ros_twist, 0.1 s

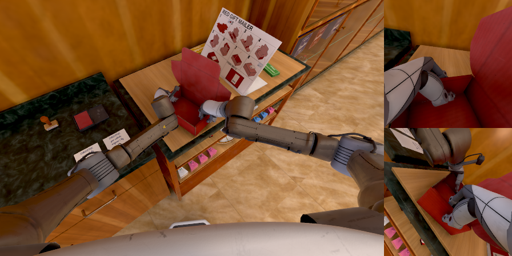R 598 -122 61, 23 1 -97, 61 78 15, 3, tips 17 42 134, 26 61 136, 5 60 134, -12 60 131. L 775 29 43, 47 -50 -73, -72 -69 1, 13, tips 15 -30 134, 25 -57 136, 6 -61 134, -11 -62 130. Base. Head -6 56. Camera 119 -8 714, 56 -5 -83, -10 -100 0

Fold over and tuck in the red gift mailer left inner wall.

right_twist: {linear: {x: -0.001, y: 0.001, z: -0.004}, angular: {x: 0.00, y: 0.00, z: 0.00}}
right_gripper: {position: 0.000}
right_thumb: {thumb_x: 0.000, thumb_y: 0.000, thumb_z: 0.000}
right_index: {index_x: 0.000, index_y: 0.000, index_z: 0.000}
right_middle: {middle_x: 0.000, middle_y: 0.000, middle_z: 0.000}
right_ring: {ring_x: 0.000, ring_y: 0.000, ring_z: 0.000}
left_twist: {linear: {x: 0.001, y: 0.006, z: 0.031}, angular: {x: 0.02, y: 0.06, z: 0.00}}
left_gripper: {position: 0.035}
left_thumb: {thumb_x: -0.007, thumb_y: 0.033, thumb_z: 0.000}
left_index: {index_x: -0.005, index_y: -0.070, index_z: -0.006}
left_middle: {middle_x: 0.000, middle_y: -0.041, middle_z: 0.001}
left_ring: {ring_x: 0.000, ring_y: -0.036, ring_z: 0.005}
cmd_vel: {linear: {x: 0.000, y: 0.000}, angular: {z: 0.00}}
head: {pan: 0.00, tilt: 0.00}
